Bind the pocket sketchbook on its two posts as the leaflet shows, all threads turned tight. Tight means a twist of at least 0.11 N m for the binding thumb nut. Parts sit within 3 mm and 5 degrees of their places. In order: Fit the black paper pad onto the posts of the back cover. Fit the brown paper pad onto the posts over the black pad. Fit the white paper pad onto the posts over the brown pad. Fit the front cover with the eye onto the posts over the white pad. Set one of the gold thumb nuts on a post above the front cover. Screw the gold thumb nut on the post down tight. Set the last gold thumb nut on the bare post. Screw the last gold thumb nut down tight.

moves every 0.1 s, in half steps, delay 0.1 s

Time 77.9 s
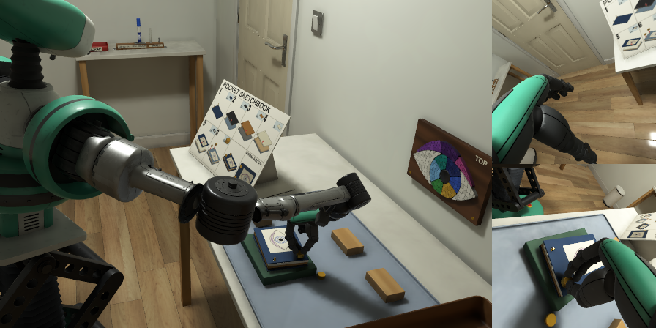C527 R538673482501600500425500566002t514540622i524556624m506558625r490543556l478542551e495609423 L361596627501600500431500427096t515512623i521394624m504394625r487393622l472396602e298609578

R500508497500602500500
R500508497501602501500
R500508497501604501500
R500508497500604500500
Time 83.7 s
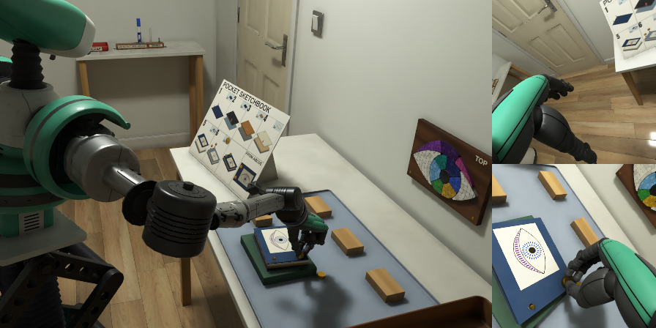C527 R538673481500600500570500572003t515539622i524557625m506558624r490541561l479540555e478596397 L361596627501600500431500427096t515512623i521394624m504394625r487393622l472396602e298609578

R499504499500508500500
R497506500499544501500t503517492i498490496m499491495l500501498
R497508500499582501500r499501498
R499508499500600500500t503516493
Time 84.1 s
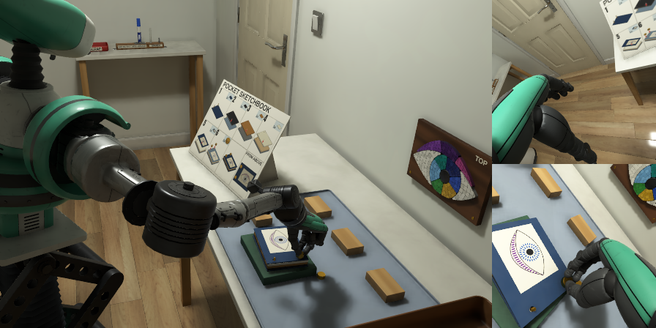C527 R538673481499600499579501562003t514539622i524556625m506558624r490541558l479541553e479596397 L361596627501600500431500427096t515512623i521394624m504394625r487393622l472396602e298609578

R499506499500602500500m500492496l500501499
R500508500500602500500r500501499
R500508500499604501500t504515494i498492497
R500508500499604501500
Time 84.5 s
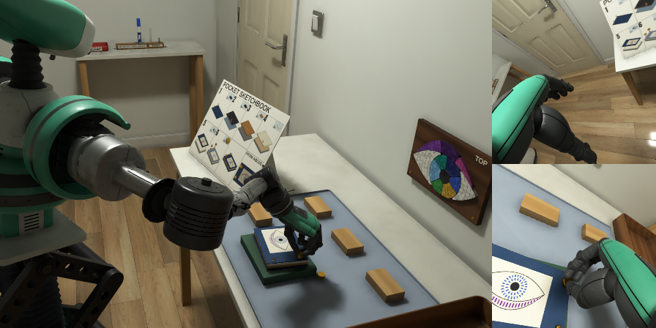C527 R538673481500600501600500492002t513539622i524554624m506558624r490542557l478542551e486599405 L361596627501600500431500427096t515512623i521394624m504394625r487393622l472396602e298609578

R500508500499602501500
R500508500499602501500
R500508500500602503500
R500506500500602503500
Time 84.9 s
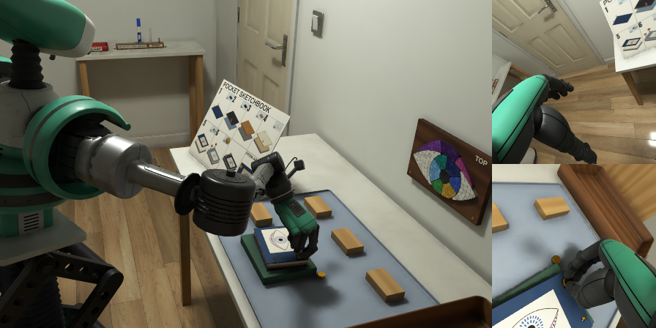C527 R538673481500600501567501426002t513539622i524554624m506558624r490543556l478542551e495603421 L360596627501600500431500427096t515512623i521394624m504394625r487393622l472396602e298609578

R500508500499604501500t504514494m500493496
R500508500499604501500i498494497
R500506500500602500500i498494498
R500506500500602500500t504515494
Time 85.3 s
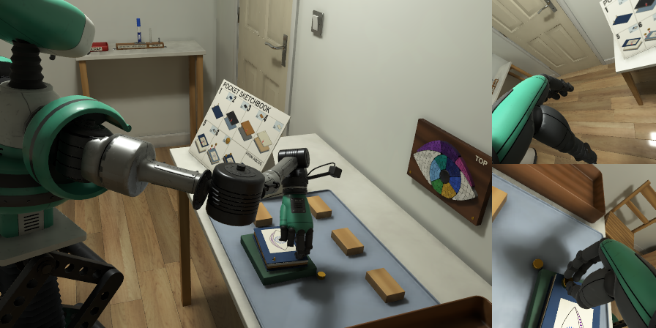C527 R538673481500600501497501400002t513539622i524554624m506558624r490543556l478542551e499607435 L360596627501600500431500427096t515512623i521394624m504394625r487393622l472396602e298609578

R501508499501602501500t505517493i498492497m499491496
R503508500501602501500
R503506500501602501500t505517493
R503506500501602501500t505516493m500492496
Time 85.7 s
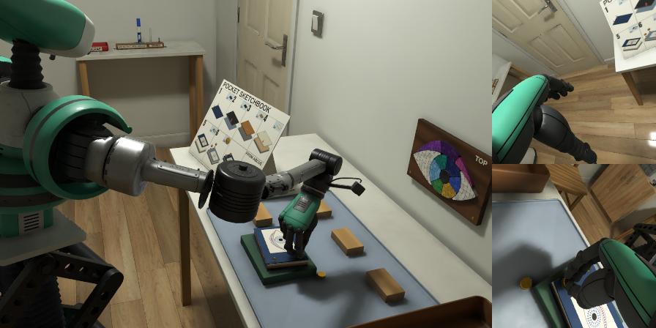C527 R538673481501600500430501429002t513539622i523554624m506557624r490543556l478542551e499610442 L360596627501600500431500427096t515512623i521394624m504394625r487393622l472396602e298609578

R503508500500604500500
R501508499500604500500
R501506499501602501500
R503506497501602501500
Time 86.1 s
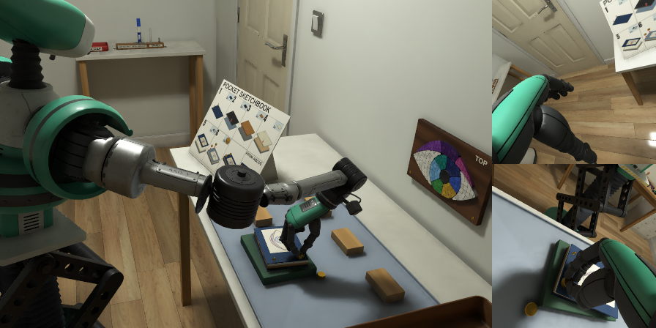C527 R538673481501600499400501497002t513538622i523554624m506557624r490543556l478542551e498611437 L360596627501600500431500427096t515512623i521394624m504394625r487393622l472396602e298609578

R503508497500604500500
R503506497500604500500
R503506497501602499500
R503506497501602499500
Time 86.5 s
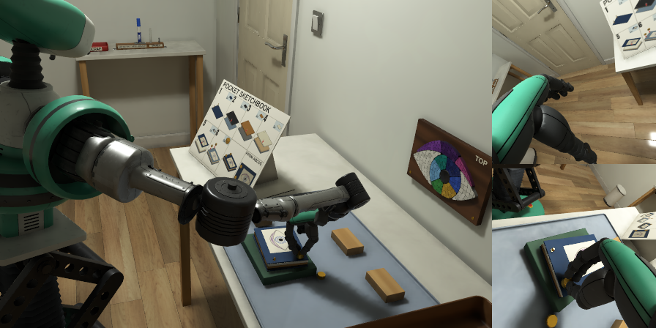C527 R538674482500600499425501566002t513538622i523554624m506557624r490543556l478542551e494609421 L360596627501600499431500427096t515512623i521394624m504394625r487393622l472396602e298609578

R503508497501604501500
R502508496501604501500
R502508496500602500500
R502508496500602500500
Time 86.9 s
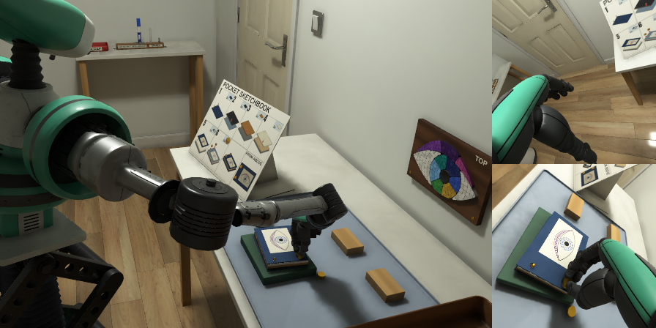C527 R538674482500600499491501600002t513539622i523554624m506557624r490543556l478542551e486598405 L360596627501600500431500427096t515512623i521394624m504394625r487393622l472396602e298609578

R500506497501576499500
R499506499503534500500
hold
hold
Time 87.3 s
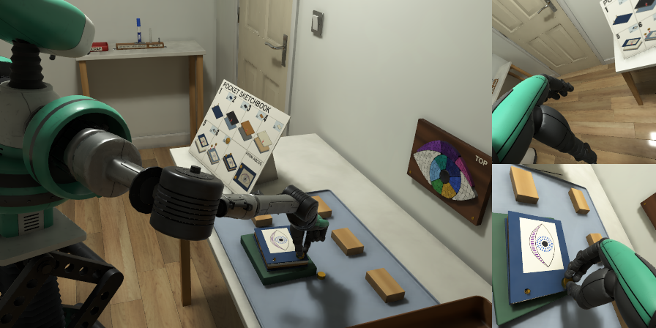C527 R538674481500600500543500590002t513539622i523554624m506557624r490543556l478542551e481591400 L361596627501600500431500427096t515512623i521394624m504394625r487393622l472396602e298609578

R500500500t504516494
R500498500t504512496i499495498m500494497
R499496499499498499500t503500500i500504500m500502499r500498503l500500502
R499496499499482499500t502488502i501512501m500510500r500499505l501497505
R500496500500462500500t502485503i501512502m500512501r500498508l501498504
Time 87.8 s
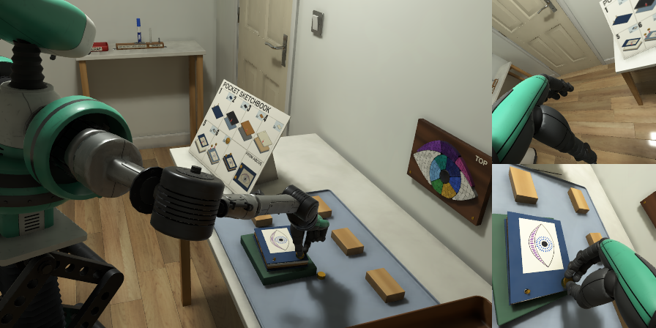C527 R538673481500600499542501591003t513539622i523555624m506558624r490542557l478542552e481591399 L361596627501600500431500427096t515512623i521394624m504394625r487393622l472396602e298609578

R501498499500440500500t500486502i500512501l500499503
R500498500500420500500i500506501r500499505l500500502
R501498501500406500500t500498500r500500502
R501498501500396500500l500500502
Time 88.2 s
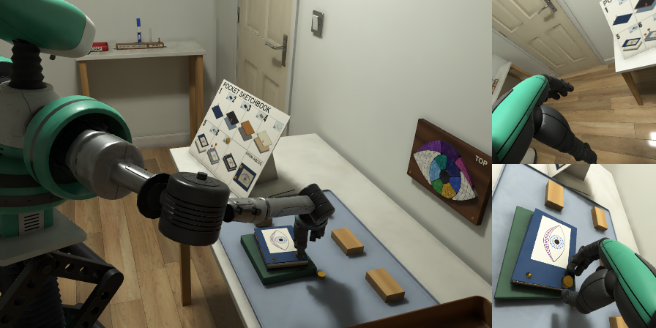C527 R538673481500600499501501600031t515524624i524570625m506570625r490540565l478540557e484596403 L361596627501600500431500427096t515512623i521394624m504394625r487393622l472396602e298609578

R500500500499388499500
R500500500499386499500
R500500500497384500500l501500501
R500500500497384500500
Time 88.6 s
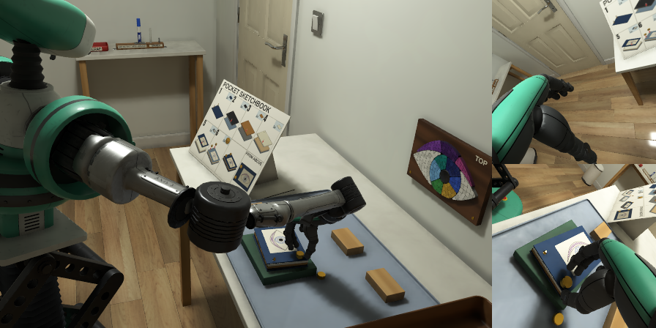C527 R538673481501600500429500570032t515524624i524570626m506570625r490540566l478540558e493609419 L361596627501600500431500427096t515512623i521394624m504394625r487393622l472396602e298609578

R500500500497384500500e522512594
R500500500497384497500l500499501
R501500499497386497500e513480556
R501500499497386497500e513466534
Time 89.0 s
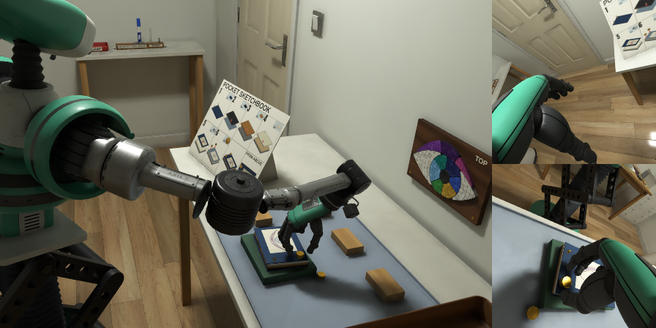C527 R538672482500600501400500491032t515524624i524570626m506570625r490540566l479539559e498613438 L361596627501600500431500427096t515512623i521394624m504394625r487393622l472396602e298609578

R503498497497384497500e509464516
R501500499497384497500e506466497
R501500499499386499500
R500502497497386500500
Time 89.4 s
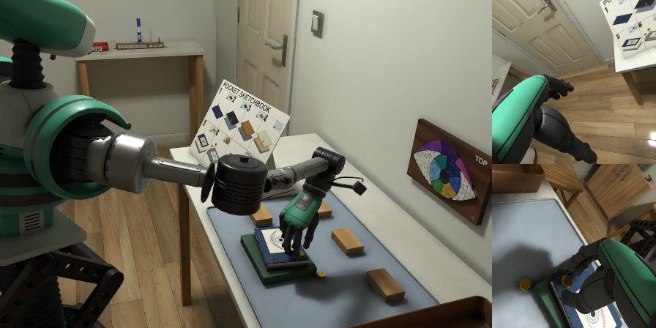C527 R538672481501600501442501419032t515524624i524570626m506570625r490540566l479539560e500605441 L361596627501600500431500427096t515512623i521394624m504394625r487393622l472396602e298609578

R500502500499384499500
R500504500500386500500
R499502501500386500500
R499504501500386500500
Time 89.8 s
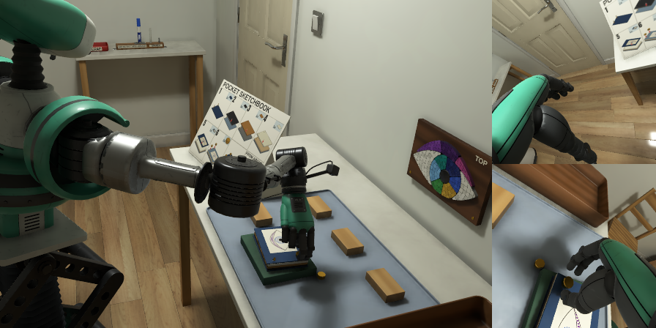C527 R538673481500600500523500403032t515524624i524570626m506570625r490540566l479539560e498602432 L361596627501600500431500427096t515512623i521394624m504394625r487393622l472396602e298609578

R499504499500386500500
R499504499500386500500
R499502499500408500500
R500500500500452500500
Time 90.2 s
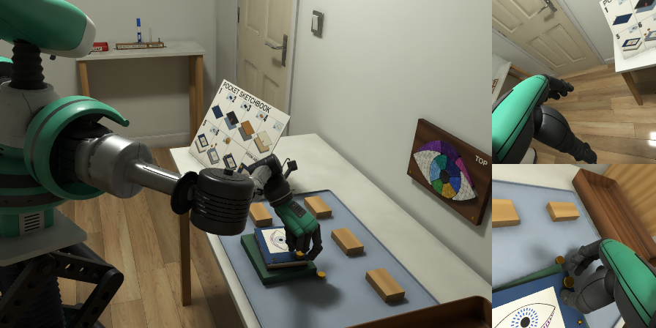C527 R538674481499600500589501454032t515524624i524570626m506570625r490540566l479539560e492600414 L361596627501600499431500427096t515512623i521394624m504394625r487393622l472396602e298609578

R501500501501486499500
R501500501
hold
Rt500505500i500493500m500495500
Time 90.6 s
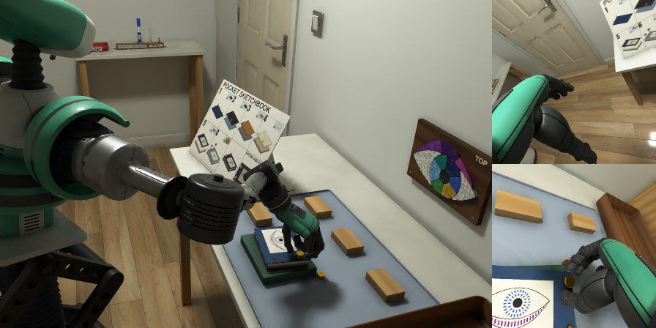C527 R538674481500600500597500475032t515524624i524570626m506570625r490540566l479539560e489600410 L361596627501600500431500427096t515512623i521394624m504394625r487393622l472396602e298609578

Rt500511500i500488500m500489500
hold
Rt501508498i499495498m500496498r500500499l500500499
Rt502517494i498493496m500494496r500500497l501500498
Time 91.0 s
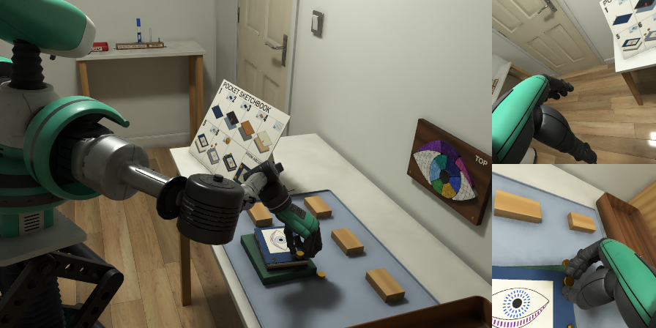C527 R538674481500600500597500474015t515531625i524560626m506561626r490540566l478539560e489600409 L361596627501600500431500427096t515512623i521394624m504394625r487393622l472396602e298609578

R500500500t503526489i498488495m499489494l501500497
Rr500500497
Rt502517493i499492497m500491496r500500497l501500497
Rt502516493r500500497
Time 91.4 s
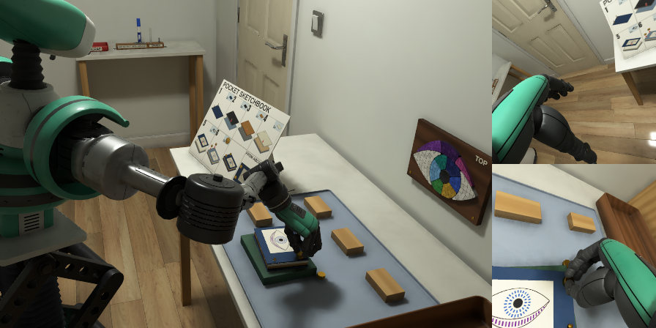C527 R538673481500600500597500474004t515539622i523556624m505560624r490540563l479539557e489599409 L361596627501600500431500427096t515512623i521394624m504394625r487393622l472396602e298609578

Rt502517493i498493498m500491496r500500497l501501498
Rt502518492i498493497m499490495r500500497l500501498
R499506499
R499510499t503520491i498492497m500489495r500501498l500501498
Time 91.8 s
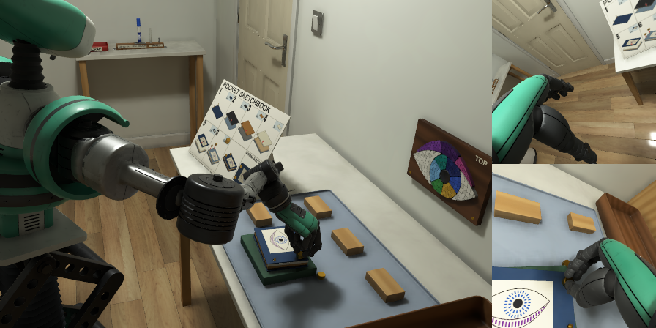C527 R538673481500600500597500474003t515540622i523555624m506560624r490540559l479540554e489599409 L361596627501600500431500427096t515512623i521394624m504394625r487393622l472396602e298609578

R499514499
R499516499
R499518499t504520491r499501499l500501499
hold
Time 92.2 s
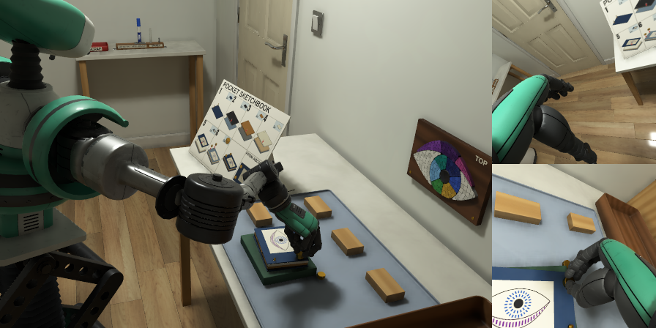C527 R538673481501600500597500474003t514540622i523555624m506560624r490541558l479541552e489600410 L360596627501600500431500427096t515512623i521394624m504394625r487393622l472396602e298609578

hold
R499518499498518504500r500501499
R499520499498558504500
R499520499500588503500
R499520499500598503500
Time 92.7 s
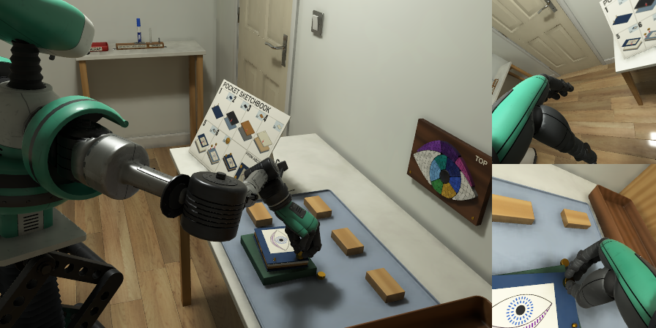C527 R538673482500600501590500456003t514540622i523555624m506560624r490542556l478541551e492600414 L360596627501600500431500427096t515512623i521394624m504394625r487393622l472396602e298609578

R499520499498600504500
R496520498498600504500
R496520498500598503500
R496520498500598503500
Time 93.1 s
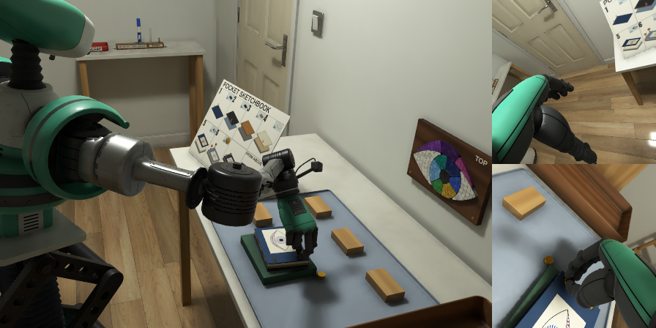C527 R538673481501600501538501407003t514540622i523555624m506560624r490542556l478541551e498604429 L360596627501600500431500427096t515512623i521394624m504394625r487393622l472396602e298609578

R496520501500600503500
R496520501501600504500
R496518501501600504500
R496518501501600504500
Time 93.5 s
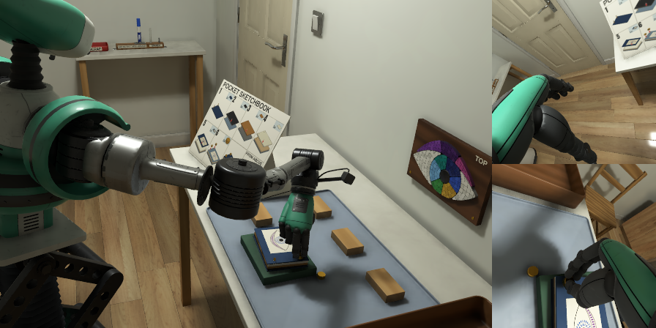C527 R538673481501600501466501406003t514539622i523555624m506560624r490542556l478541551e499607439 L360596627501600500431500427096t515512623i521394624m504394625r487393622l472396602e298609578

R496518504501598501500
R496518504501598501500
R496518504501600501500
R498518504501600501500
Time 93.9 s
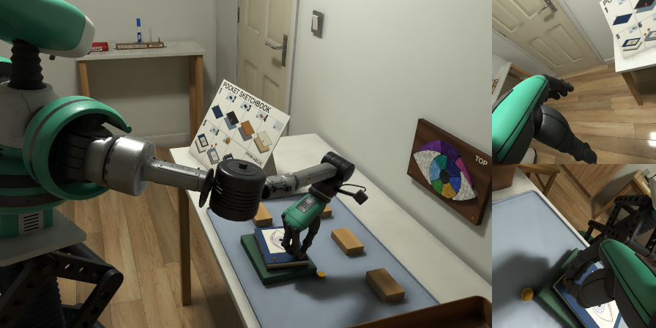C527 R538673481501600500412501453003t514539622i523555623m506560624r490542556l478541551e499610442 L360596627501600500431500427096t515512623i521394624m504394625r487393622l472396602e298609578

R498518504501590501500
R500518503501568501500
R501518504501552501500
R501516504501548501500
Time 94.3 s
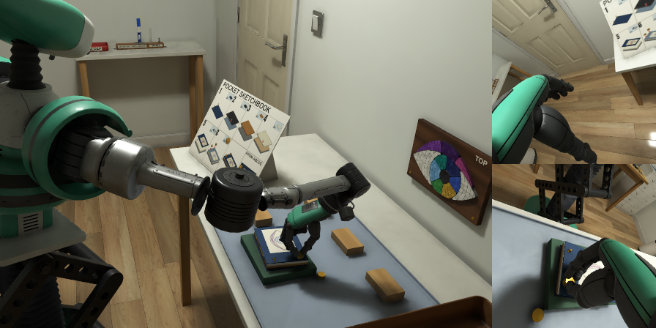C527 R538674481501600500401501515003t513539622i523554623m506560624r490542556l478541551e498610434 L360596626501600500431500427096t515512623i521394624m504394625r487393622l472396602e298609578

R501518504501542501500
R501518504500528500500
R501518504500520500500
R504518504500516500500
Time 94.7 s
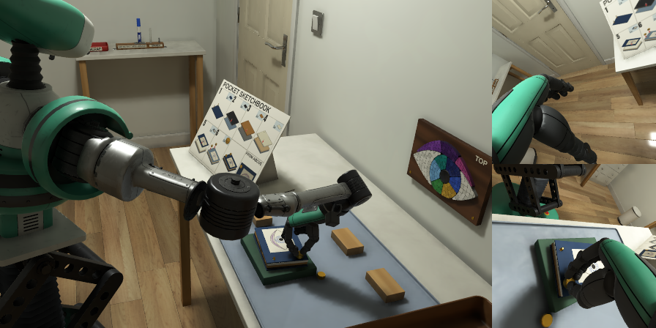C527 R537674481501600500409501542002t511540622i523553623m507560624r490542556l478541551e496610427 L360596626501600500431500427096t515512623i521394624m504394625r487393622l472396602e298609578

R504518504500516500500
R503518503500516500500
R503518503499516501500
R503520503499516501500
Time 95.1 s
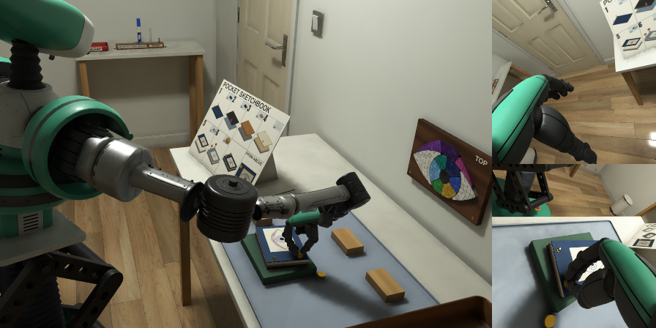C527 R537674481501600500415501552002t510540622i522553623m507560624r490542556l478541551e495609424 L360596627501600500431500427096t515512623i521394624m504394625r487393622l472396602e298609578

R503518503500516500500
R504520502500516500500
R504520502499516501500
R504502502500496500500
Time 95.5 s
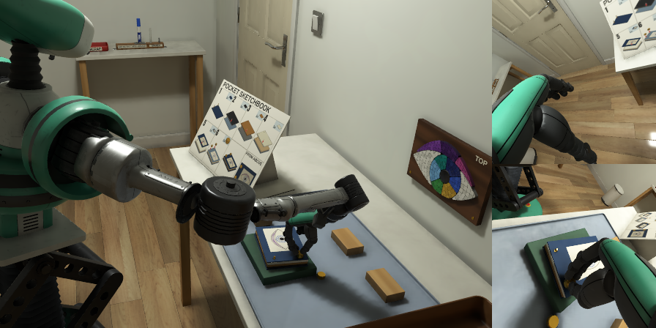C527 R537674481501600501421500561001t509540621i522552623m507561624r490542556l478541551e494608422 L360596627501600500431500427096t515512623i521394624m504394625r487393622l472396602e298609578

R504502502500490500500
hold
hold
hold
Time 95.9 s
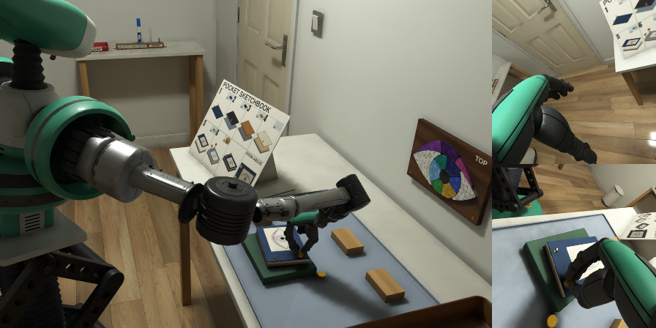C527 R538674481500600501420500560002t509540622i522553623m507561624r490542556l478541551e495608422 L361596627501600500431500427096t515512623i521394624m504394625r487393622l472396602e298609578

R500502497500482500500t508519491r500501499
R500500497500462500500t507510496i500501499m499494497r500500502l500500501
R500500500499454499500t505495501i501510502m500503500r500498507l500499503
R499498501499456499500t504485503i501513502m500509501r500498508l500499505
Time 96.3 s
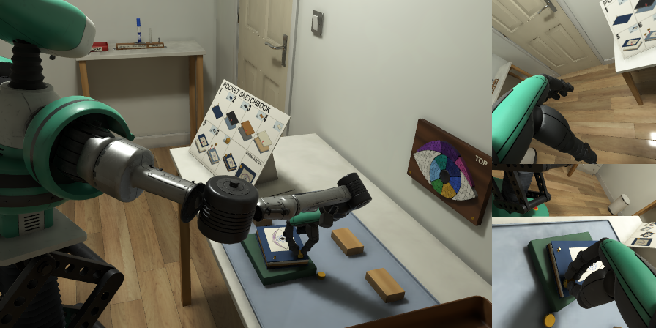C527 R538674481500600501412500548003t511540622i522554623m506561624r490542556l478541552e496609425 L361596627501600500431500427096t515512623i521394624m504394625r487393622l472396602e298609578

R499496501499472501500t503482503i501516502m500510501r500499506l500499504
R500494500499484501500t501482502i501509501m500507501r500500504
R501494499500454500500t500494500m500502500l500500502
R503496497501416499500t499500500
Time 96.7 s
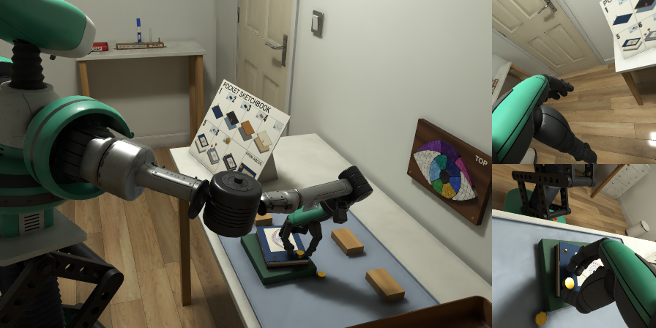C527 R538673481500600501404500527032t515523624i524570625m506570625r490540565l478540557e497610431 L361596627501600500431500427096t515512623i521394624m504394625r487393622l472396602e298609578

R503498500499396499500t500502500i500499500
R504496502499392499500t500502500l501500501e510484543
R503496500499392499500e509470524
R504494499499392499500e507466510
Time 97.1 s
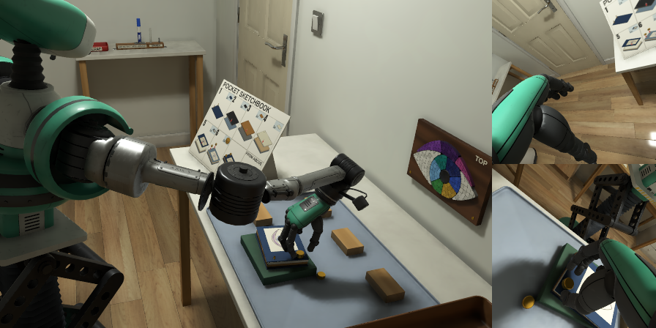C527 R538672481500600502409501458032t515523624i524570626m506570625r490540566l478540558e499609441 L361596627501600500431500427096t515512623i521394624m504394625r487393622l472396602e298609578

R503496497499392499500l500499501
R503498497500394500500e501476477
R501498499500394500500
R503496500499392499500
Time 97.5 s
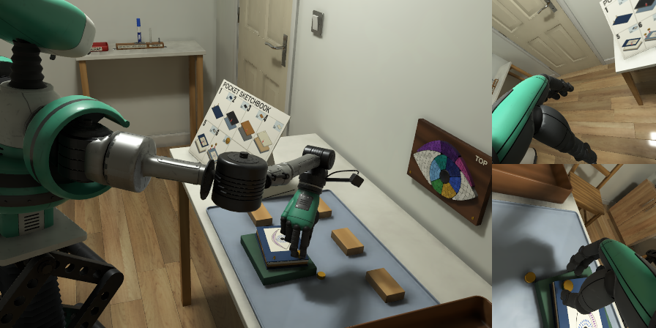C527 R539671480499600501467501406031t515524624i524570626m506570625r490540566l479539559e500603439 L361596627501600500431500427096t515512623i521394624m504394625r487393622l472396602e298609578

R504494499499392499500
R503496497500394500500
R501496499500394500500
R503496500500394500500
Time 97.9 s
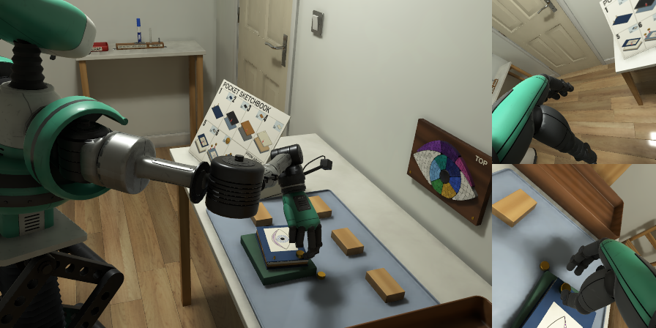C527 R540670480499600500546501411031t515524624i524570626m506570625r490540566l478539559e497600427 L361596627501600500431500427096t515512623i521394624m504394625r487393622l472396602e298609578

R503496500501394499500
R507496496501392499500
R534500487501392499500
R560506477501396499500
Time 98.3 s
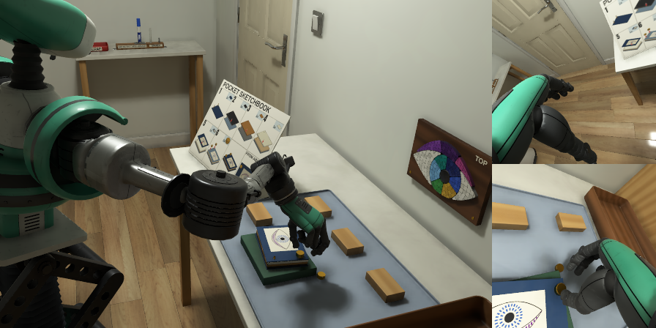C527 R541670480499600499596501471031t515524624i524570626m506570625r490540566l478539559e489599409 L361596627501600499431500427096t515512623i521394624m504394625r487393622l472396602e298609578

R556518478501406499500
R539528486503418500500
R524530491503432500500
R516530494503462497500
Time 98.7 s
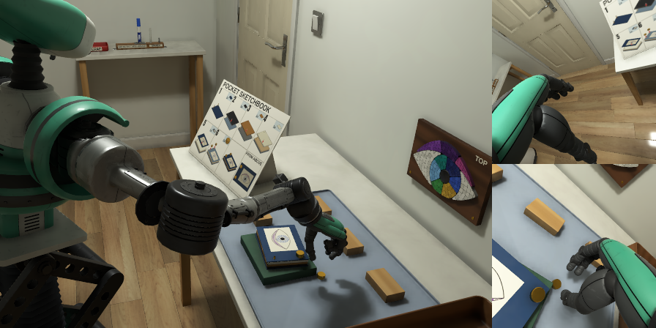C527 R551674477499600498591502541031t515524624i524570626m506570625r490540566l478539559e482598401 L361596627501600500431500427096t515512623i521394624m504394625r487393622l472396602e298609578

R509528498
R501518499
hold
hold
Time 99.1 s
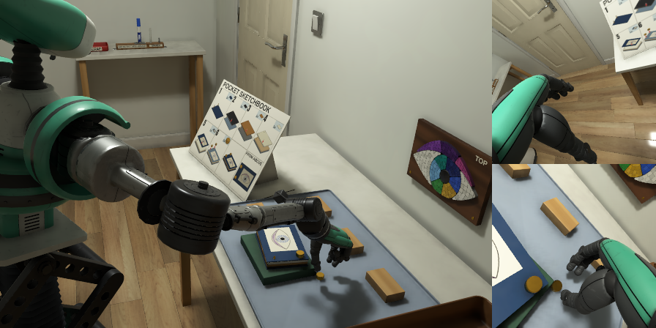C527 R553679476500600500583500556031t515524624i524570626m506570625r490540566l478539559e483598402 L361596627501600500431500427096t515512623i521394624m504394625r487393622l472396602e298609578

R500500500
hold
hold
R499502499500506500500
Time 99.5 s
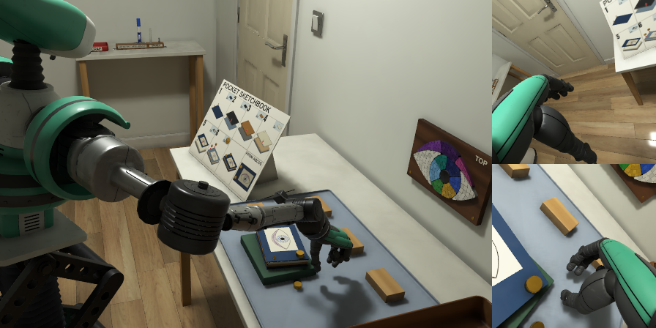C527 R553679476500600500583500556031t515524624i524570626m506570625r490540566l478539559e483598402 L361596627501600500431500427096t515512623i521394624m504394625r487393622l472396602e298609578

R494506497500512500500
R490512495500518500500
R487514495501524501500
R487514495500526500500
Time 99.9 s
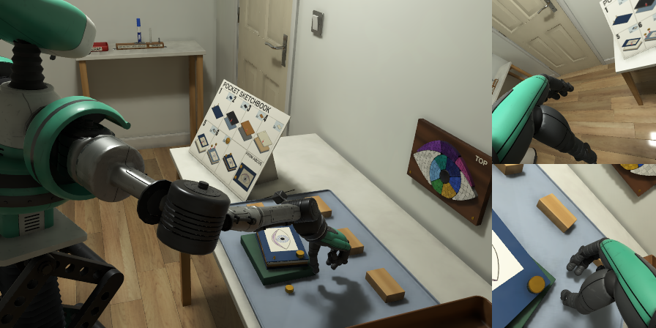C527 R552681475500600500587500549031t515524624i524570626m506570625r490540566l478539559e483598401 L361596627501600500431500427096t515512623i521394624m504394625r487393622l472396602e298609578

R489512497500522500500
R493514498500516500500
R496516498500510500500
R496518498
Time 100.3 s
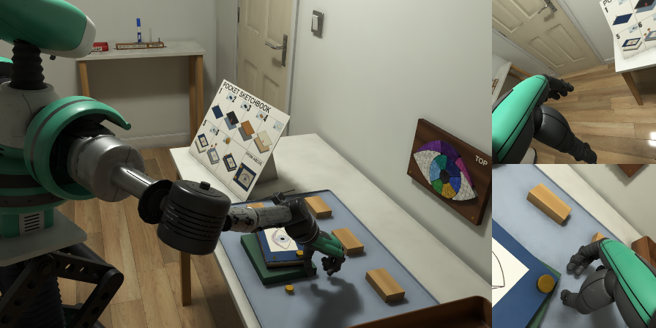C527 R550684474500600500594500534031t515524624i524570626m506570625r490540566l478539559e483599402 L361596627501600500431500427096t515512623i521394624m504394625r487393622l472396602e298609578

R499520499
R500514500
hold
hold
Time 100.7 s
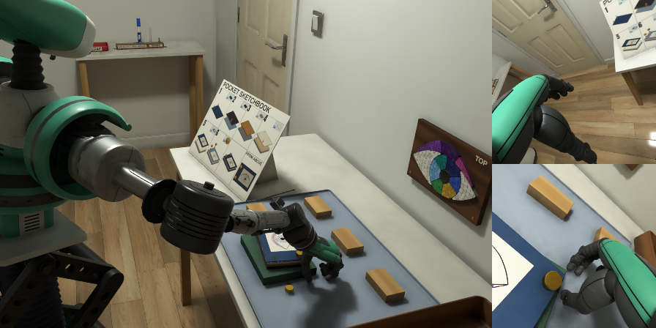C527 R549687474500600500595500532031t515523624i524570625m506570625r490540566l478539559e484599403 L361596627501600500431500427096t515512623i521394624m504394625r487393622l472396602e298609578

hold
R500498500
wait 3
R500498500t500505500i500494500m500495500
Rt500511500i500488500m500489500
R500498500t500511500i500489500m500488500
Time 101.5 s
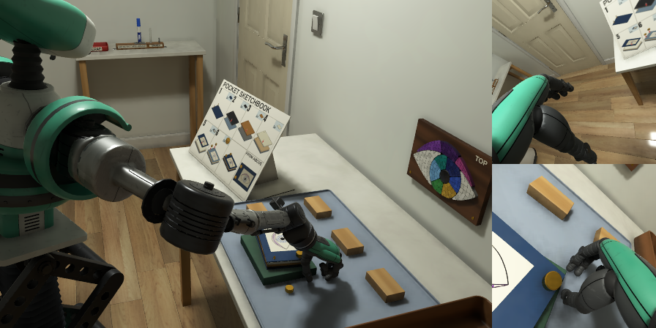C527 R549687474500600500595500532026t515526624i524566626m506567625r490540566l478539559e484599403 L361596627501600500431500427096t515512623i521394624m504394625r487393622l472396602e298609578

Rt500504500m500495500
R500498500t500503500m500496500
Rt500502499i499497499m500499499
Rt501510497i499494498m500495498r500500498l500500499
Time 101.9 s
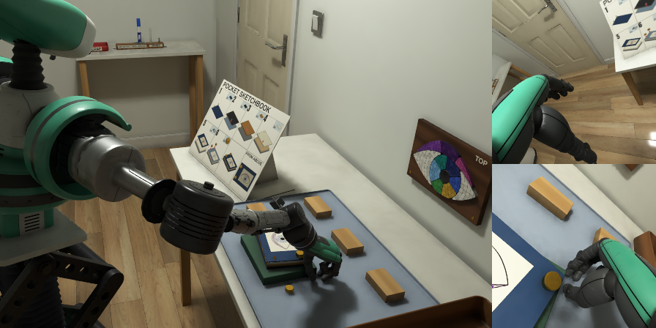C527 R549687474500600500595500532009t515534624i524557626m506558625r490540566l478539559e484599403 L361596627501600500431500427096t515512623i521394624m504394625r487393622l472396602e298609578

Rt500501500i500499500m500499500r500500499l501500500
Rt500506498i500497499m500497499r500500499l501500499
Rt501512496i499495498m500494498r500500497l500500497
Rt500498501i500503501m500501501r500500501l500500501
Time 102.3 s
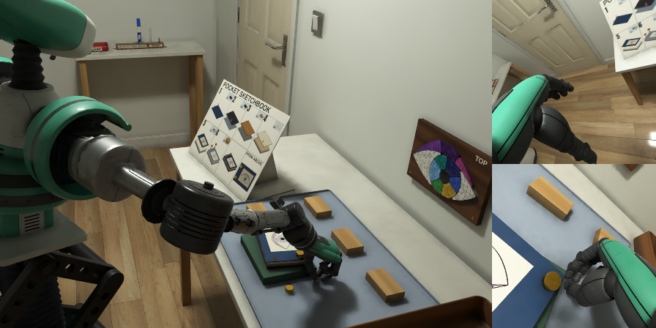C527 R549687474500600500595500532000t516541622i523553624m506555624r490540565l479539558e484599403 L361596627501600500431500427096t515512623i521394624m504394625r487393622l472396602e298609578

hold
Rl500500502
Rt499491501i500507500m500507500
Rt500487501i500512500m500512500
